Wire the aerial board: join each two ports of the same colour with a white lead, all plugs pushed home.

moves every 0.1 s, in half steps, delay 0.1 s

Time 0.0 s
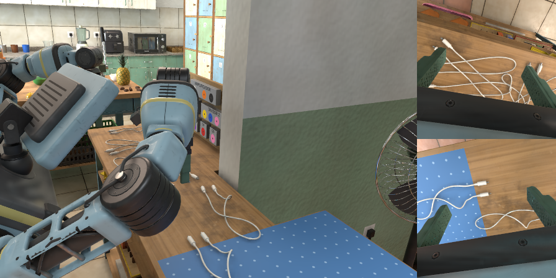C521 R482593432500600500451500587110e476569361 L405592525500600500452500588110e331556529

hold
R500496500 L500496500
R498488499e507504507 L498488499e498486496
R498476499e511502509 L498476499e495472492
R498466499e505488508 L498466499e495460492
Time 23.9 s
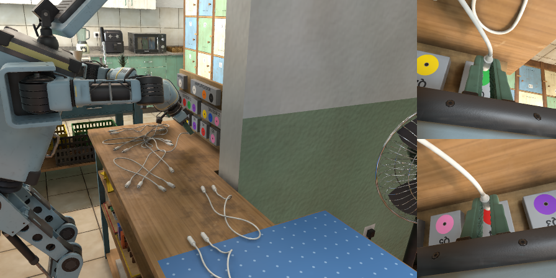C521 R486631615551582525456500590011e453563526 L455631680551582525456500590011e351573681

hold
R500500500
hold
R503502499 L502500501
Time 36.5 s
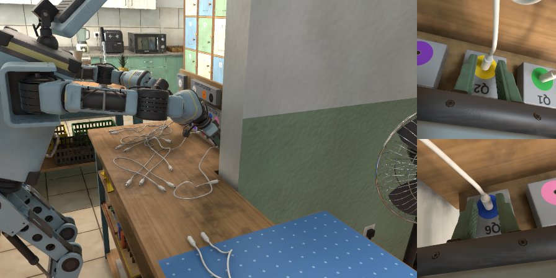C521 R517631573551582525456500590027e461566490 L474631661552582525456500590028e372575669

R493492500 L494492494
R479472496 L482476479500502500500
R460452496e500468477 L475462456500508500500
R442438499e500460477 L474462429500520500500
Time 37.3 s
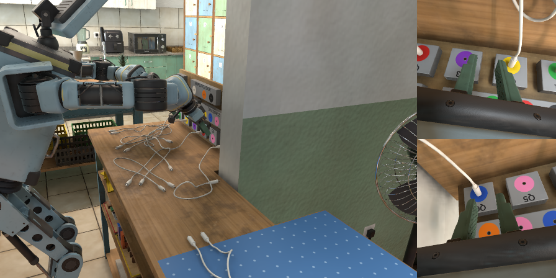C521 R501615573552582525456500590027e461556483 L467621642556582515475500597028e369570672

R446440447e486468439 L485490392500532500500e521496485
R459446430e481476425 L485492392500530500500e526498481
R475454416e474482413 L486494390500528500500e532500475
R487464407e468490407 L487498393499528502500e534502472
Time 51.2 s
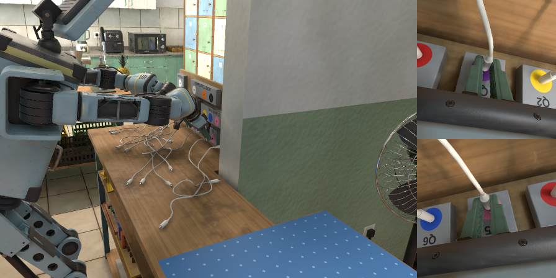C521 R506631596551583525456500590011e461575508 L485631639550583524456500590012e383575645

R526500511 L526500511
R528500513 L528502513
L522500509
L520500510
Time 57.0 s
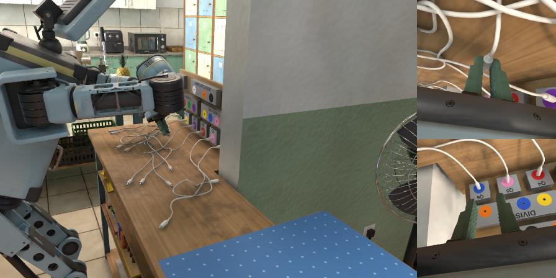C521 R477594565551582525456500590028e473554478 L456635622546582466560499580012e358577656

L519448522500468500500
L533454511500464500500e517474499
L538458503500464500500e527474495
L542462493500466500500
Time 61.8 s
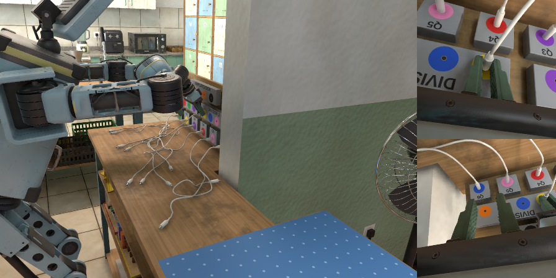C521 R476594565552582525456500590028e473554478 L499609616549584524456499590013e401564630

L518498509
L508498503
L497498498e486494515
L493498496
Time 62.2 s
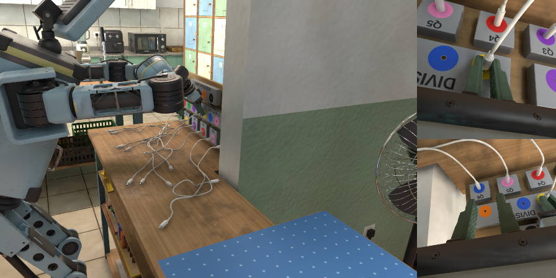C521 R477594565551582525456500590028e473554478 L499609616550583525456499590012e400564630

hold
hold
R498498499
L495498497500500500516
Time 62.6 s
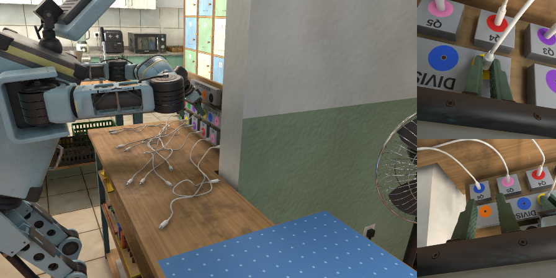C521 R477594565551582525456500590028e473554477 L499609616551582525456500590012e399563632

hold
hold
hold
R501500498 L499498497
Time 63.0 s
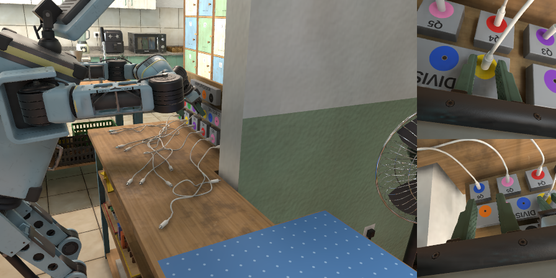C521 R477594565551582525456500590028e473554478 L498609615552582525456500590028e399563632

R504500486 L488484485
R508498472 L476470471500504500500
R510496457e505494454 L471470449500516500500
R512496446 L468482430500530500500
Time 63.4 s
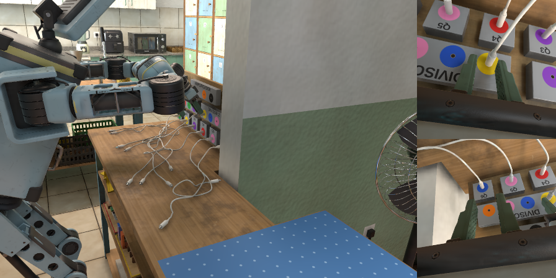C521 R478594561551582525456500590028e474554474 L495605611552582524459500591028e398562633

R515496441 L472492421500536500500
R517496442 L476498417500536500500e499496502
R517496442 L479506413500536500500e501498498
R515496441 L477510408500538500500
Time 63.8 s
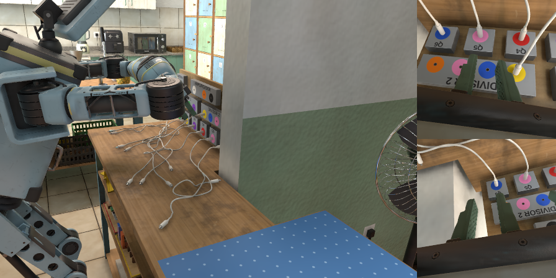C521 R481593548551582525456500590028e474554462 L489603593557582510484500599028e396561635

R515496441 L478516404499538502500
R515496441 L479520397499538502500
R515496441 L479522395500536500500
R515496441e484498436 L478524392500536500500e524510470
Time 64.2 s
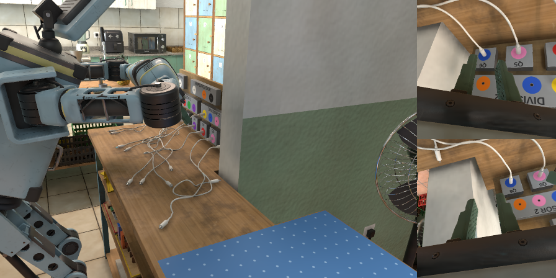C521 R485592535551582526456500590028e473555448 L484607572557582493512500599028e399563632

R515496441e481496436 L479528395500536500500e526510467
R515496441 L479532395500538500500e526516462
R515498441 L479534397500538500500e525524459
R517494442 L481532398500536500500e528518456
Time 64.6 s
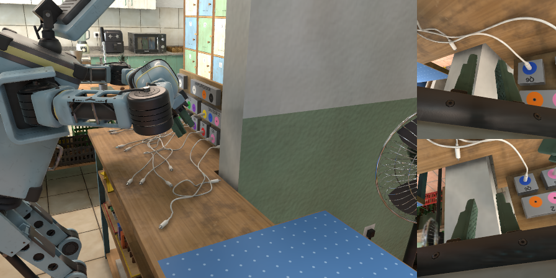C521 R488591522551582525456500590028e469555434 L479613549553582478539499592028e404567625

R515496441 L479538402500536500500
R515496441 L481536406500538500500
R514496443 L483534414500538500500
R515498441 L482538420500536500500
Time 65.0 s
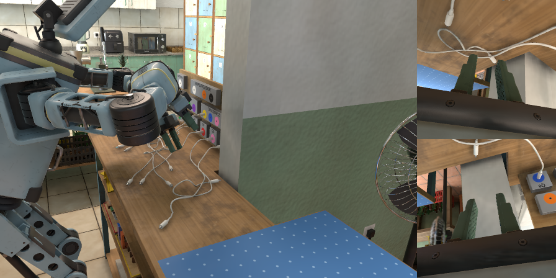C521 R492590510551582525456500590028e462556421 L475621528545582465563499578028e410571615

R517496442 L484542424498534499500
R516494444 L485548429497532501500
R513496454 L490548449500520500500
R508498468 L494544468e504518472
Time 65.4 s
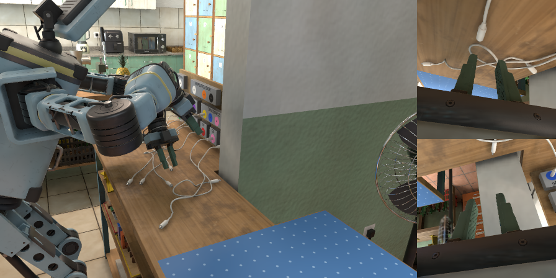C521 R495589497551582525456500590028e454557409 L471631512534582454580500560028e413578605

R505500484 L497526486500502500500
L499508497
R500500500
hold
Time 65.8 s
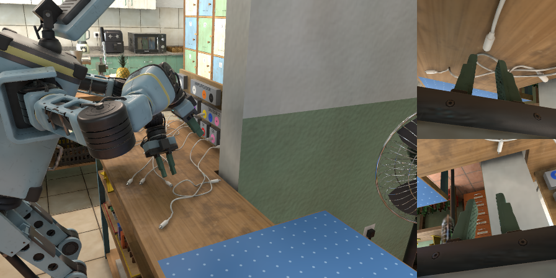C521 R496589494551582525456500590028e451558406 L471635509534582454581500558028e413580601

hold
hold
L497516501500502500500
L496532500500504500500
L496536500
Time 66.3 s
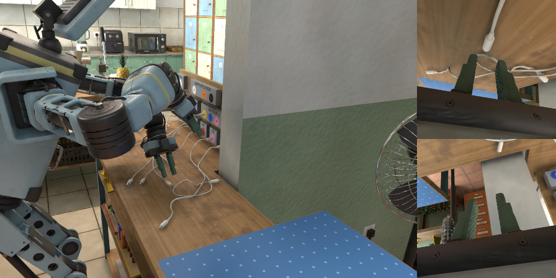C521 R496589494551582525456500590028e451557406 L471636509534582453582500558028e413581601

L498528499500502500500
L500520500
L500514500
hold
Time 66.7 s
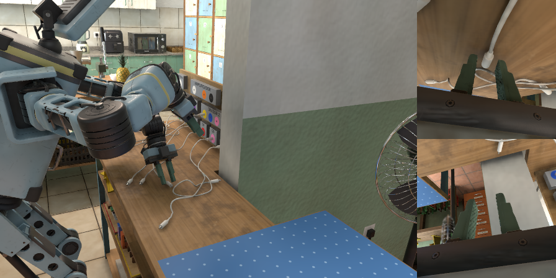C521 R496589494551582525456500590028e451557406 L470643509533582453582500557028e412585600

hold
L500500500500500500472
hold
hold
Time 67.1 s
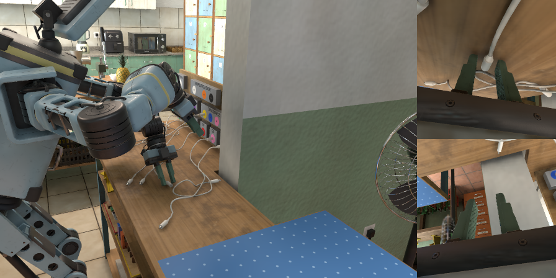C521 R496589494551582525456500590028e451557406 L470644509533582453582500557021e412585600

hold
hold
hold
L491484518
L480468539
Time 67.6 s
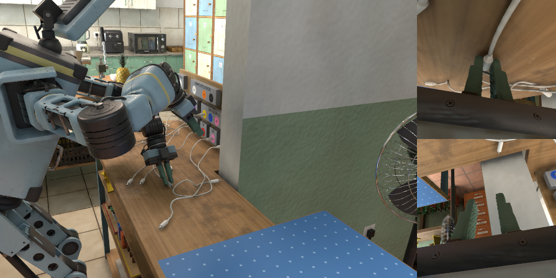C521 R496589494551582525456500590028e451557406 L470643509532582453583500556012e412585600

L472456563500494500500e483468569
L467450579500488500500e474464583
L472450591500478500500e466470585
L478454595500468500500e460476579
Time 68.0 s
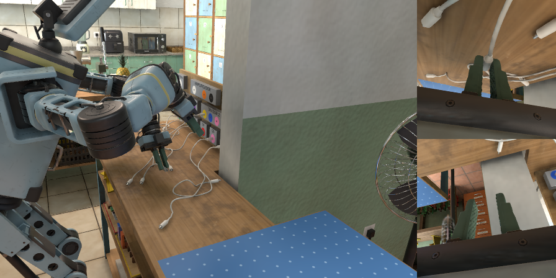C521 R496589494551582525456500590028e451558406 L464634524536582455578499562012e408580614

L483458598500464500500e455478571
R500500500 L487462600500462500500e453478567
L489466604500462500500
L493468606501462503500
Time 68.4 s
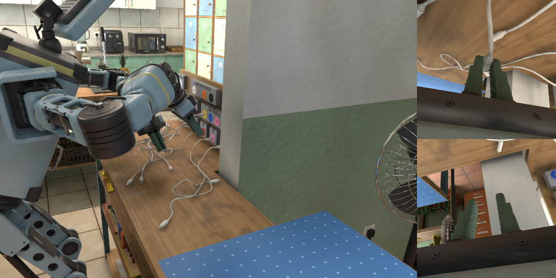C521 R496589494551582525456500590028e451557406 L460625545547582466559500581012e399575630

L498468609501462503500
L498470609500464500500
L499474610500464500500e445478546
L504474611500462500500e450476539
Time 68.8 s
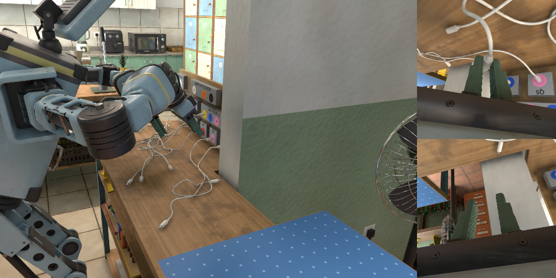C521 R496589494551582525456500590028e451558406 L459618569554582480534500594012e387572642

L507476610502462501500e454480532
L508480609502462501500e456488529
L510480608500462500500e462486523
L512482605500462500500
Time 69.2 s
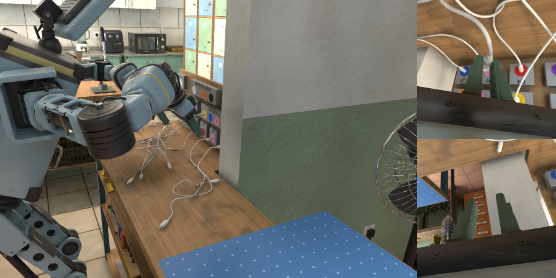C521 R496589494551582525456500590028e451557406 L461613593557582497506500600012e377567650

L516482599500462500500
L518486596500462500500
L521488591500462500500
L526490587502464501500
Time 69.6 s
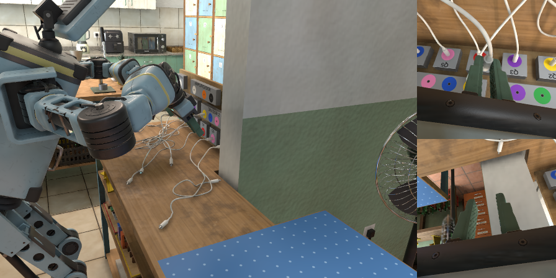C521 R496589494551582525456500590028e451558406 L465609615556582513477500597012e371566653

L536492586502468501500e513490494
L547496584501476498500e517490492
L550500564501486498500
L543504541
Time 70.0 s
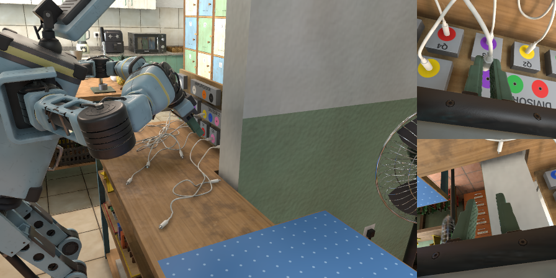C521 R496589494551582525456500590028e451558406 L473608633551582525457500590012e374564652

L524502518
hold
L500500500
hold
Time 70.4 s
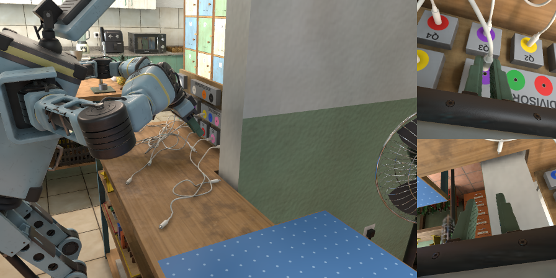C521 R496589494551582525456500590028e451558406 L478608637551582525456500590012e377564650

hold
L508502510499502502500
L516504520
L519504519499502502500
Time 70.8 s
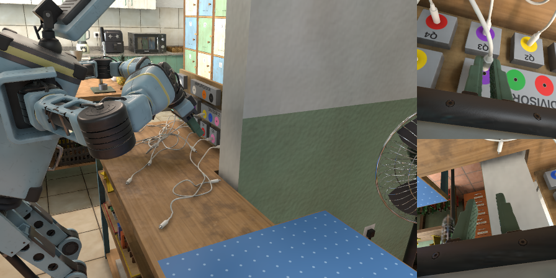C521 R496589494551582525456500590028e451558406 L479609638551582525457500590012e377564650

L517502511
L515500507
L513500506
L515500507
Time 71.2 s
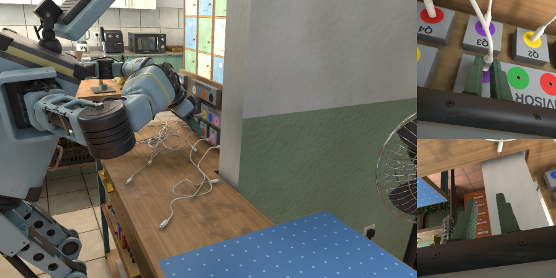C521 R496589494551582525456500590028e451558406 L483609641551583524457500590012e380565648

L516498508
L519500507
L522500509
L524500510
